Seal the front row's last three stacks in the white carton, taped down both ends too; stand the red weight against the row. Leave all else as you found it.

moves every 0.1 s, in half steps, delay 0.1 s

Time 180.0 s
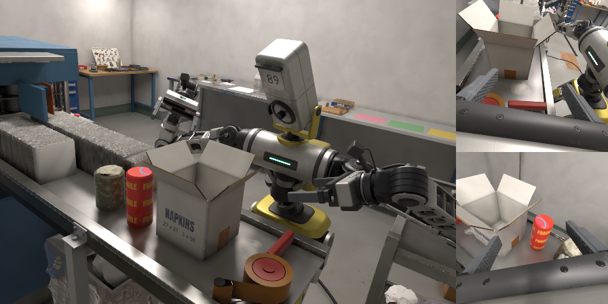C521 R464570483492537408406467495110e449614560 L551580414431541559566503575110e647595404

hold
R500496500 L500496500
R500486500e500486500 L500486500e500486500
R500470500e501472498 L500470500e502468501
R500458500e501460498 L500458500e502458501
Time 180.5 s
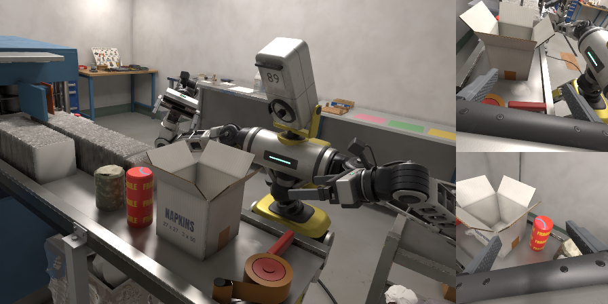C521 R464568483492537408406467495110e449613560 L551578414431541559566503575110e646593404

R500450500e499450502 L500452500e498454499
R500446500e498444506 L500446500e497454497
R500454500e499450504 L500452500e497458497
R500464500e500464500 L500464500e500464500
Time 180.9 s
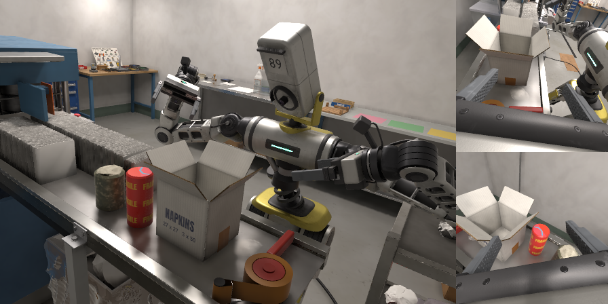C521 R464556483492537408406467495110e449601560 L551567414431541559566503575110e646583404

R500464500e501466498 L500466500e500464500
R500458500e500458500 L500458500e500460500
R500460500e500462500 L500460500e500458500
R500460500e500460500 L500460500e500460500
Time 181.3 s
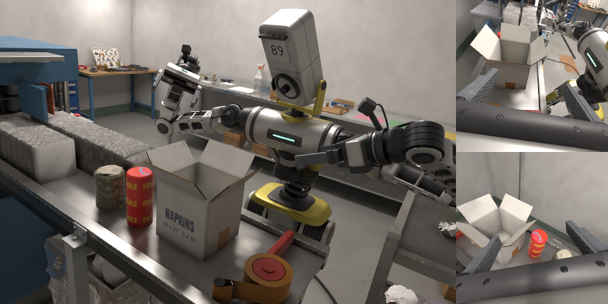C521 R464548483492537408406467495110e449592561 L551558414431541559566503575110e646575404

R500462500e500462500 L500462500e500460500
R500468500e500468497 L500466500e502462501
R500478500e501482493 L500478500e505468504
Re502494494 L500490500e505482504
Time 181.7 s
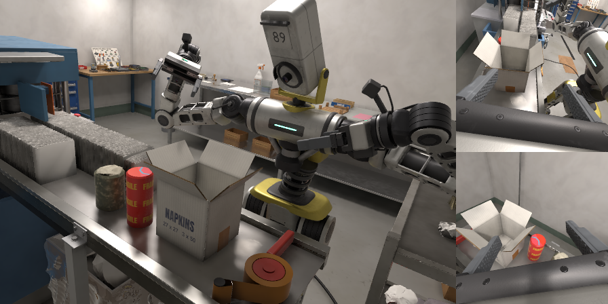C521 R464540483492537408406467495110e449584560 L551550414431541559566503575110e646566404

hold
hold
hold
hold
B498500499
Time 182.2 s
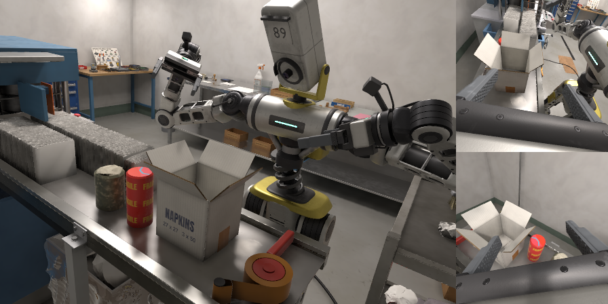C521 R464540483492537408406467495110e449584560 L551550414431541559566503575110e647564405

B489500493
B475500484
B463501477
B460501475
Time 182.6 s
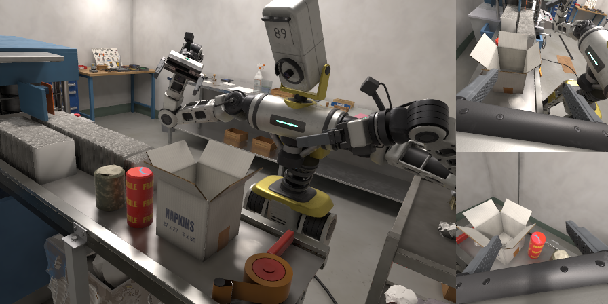C521 R466540489490538408406467497110e453584566 L551550418432541561568503573110e647564407

B468501480
B484500490
hold
hold
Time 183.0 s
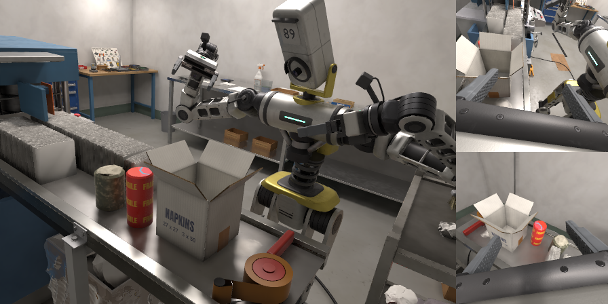C521 R475539507484537408406466503110e465584584 L555549432436541565572504569110e650564413

hold
hold
hold
hold
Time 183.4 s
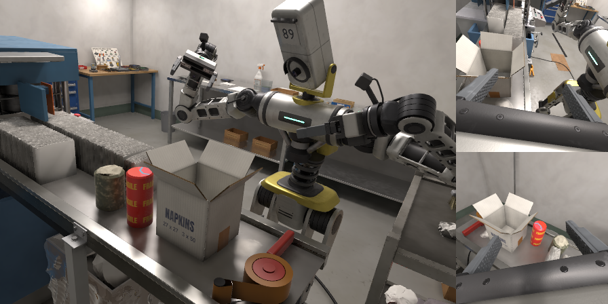C521 R474539506485537408406467502110e465584583 L554550430436541565572503569110e649564413

hold
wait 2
R500502497
R499504494504500498500
R498506493506500495500e496492499
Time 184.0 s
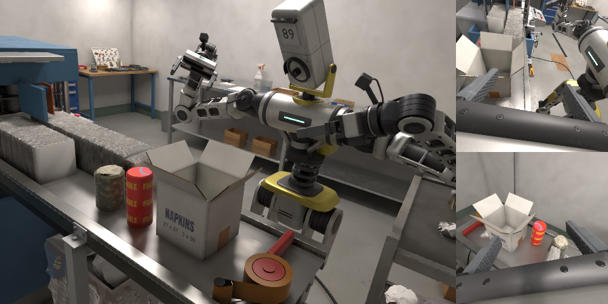C521 R474540505485537408406467502110e465584583 L554550430436541565572503569110e649564413

R497510490508500493500e493492492
R495514486509502494500e494490495
R493518482513502492500e494482501
R491522481514504491500e494480498
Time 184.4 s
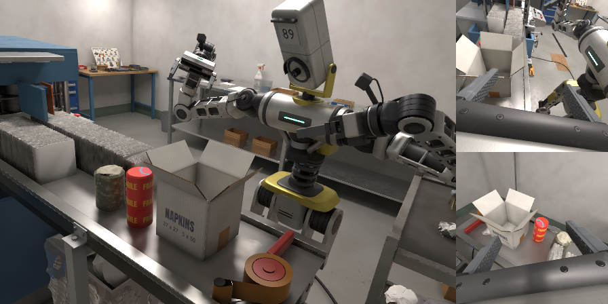C521 R473542503486543411404471501110e464581583 L554550430436541565572503569110e649564413

R489526482515506489500e494480498
R487530483518506489500e494478501
R485534484519508487500e496474502
R482536487521510485500e496474499
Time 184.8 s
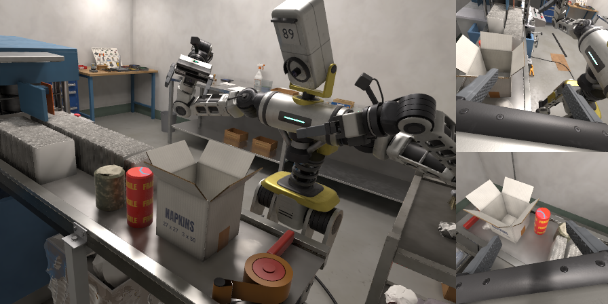C521 R471548499487555418402479501110e462576583 L554550430436541565572503569110e649564413

R480540490522514487500e496474502
R475544494524516488500e498474506
R471546499525518486500e498476506
R469548505523520485500e501478508
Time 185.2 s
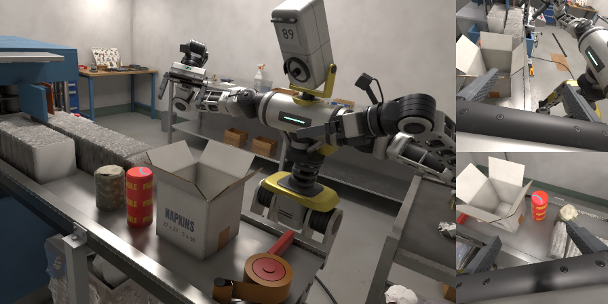C521 R466557497486570430401488508110e462571583 L554550430436541565572503569110e649564413

R468550509523522485500e503476512
R469552515524522488500e505474514
R467550521523524489500e505480514
R467550525521524488500e505488514
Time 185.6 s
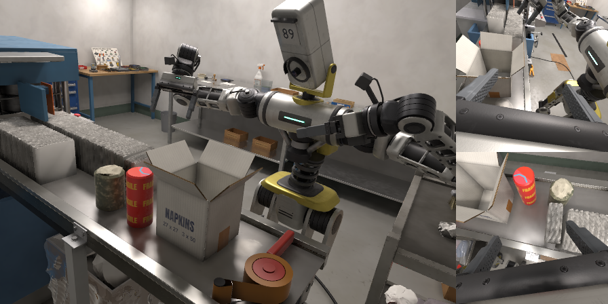C521 R459568498484583447403496523110e462565585 L554550430436541565572503569110e649564413

R469548529521524488500e503486512
R472544531520524490500e506488512
R475540531517522490500e506492512
R478538531514522491500e508492513 Le503498500
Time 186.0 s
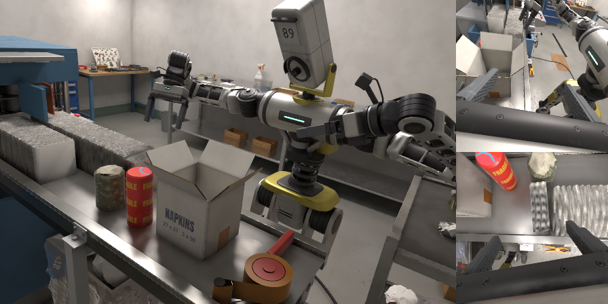C521 R452578505483592464409500540110e464562588 L554550430436541565572503569110e649563413

R480534530513520492500
R484528525512516494500
R486524522509512494500
R491520518507510498500
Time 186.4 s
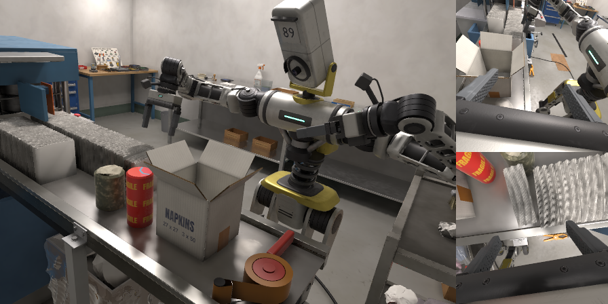C521 R448586511485596476416500554110e465561590 L554550430436541565572503569110e650563413

R495512514504508498500
R497506508504504498500
hold
R500500500500500500500
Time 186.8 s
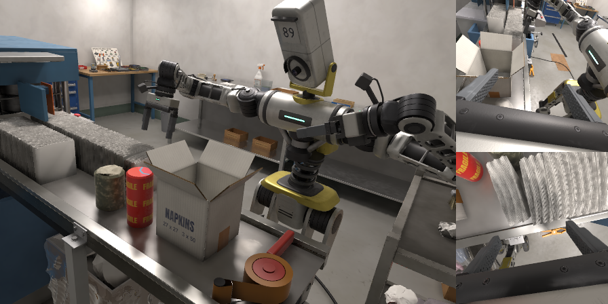C521 R446589514486597480419500558110e466560592 L554550430436541565572503569110e650563413

hold
hold
L490474507521496498500
L479448515544492498500
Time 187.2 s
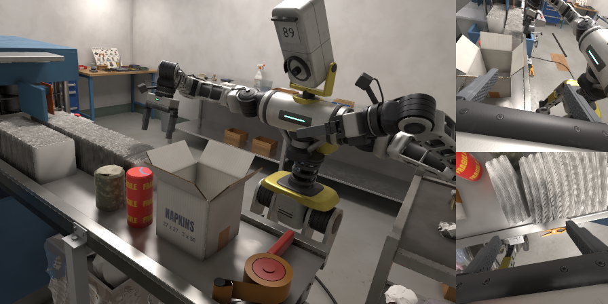C521 R446589514486597480419500559110e466560592 L554550430436541565572503569110e650563413

L477438515551490495500
L478440513551488495500
L478440513551488498500
L479442512552490496500
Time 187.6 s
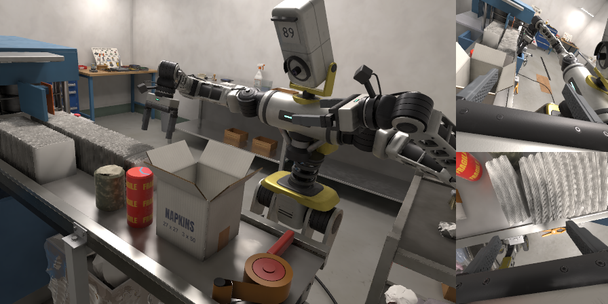C521 R446589514486597480419500558110e466560592 L550537434432519570566476571110e647564412

L480444507551492495500
L480448503549492494500
L480452500550494492500
L482456497552494491500
